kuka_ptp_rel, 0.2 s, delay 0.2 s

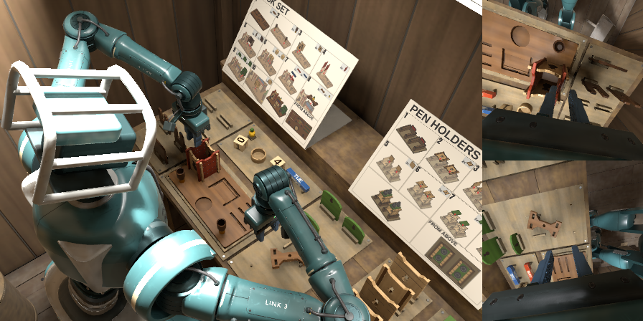R joints 81 57 -73 134 93 -100 -10, 322 -196 159, 0 0 -100, -100 5 0, 36. L joints 112 46 -116 120 -81 74 -111, 385 172 128, 0 0 -100, 1 100 0, 24. Torso joints 370. Base. Camera -95 -573 1191, 40 45 -80, 74 -67 -1

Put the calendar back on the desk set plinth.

R: PTP_REL {A1 -0.01, A2 0.07, A3 0.02, A4 0.02, A5 0.01, A6 0.02, A7 -0.04}
L: PTP_REL {A1 1.89, A2 5.05, A3 -2.60, A4 3.23, A5 -1.32, A6 -0.02, A7 17.52}
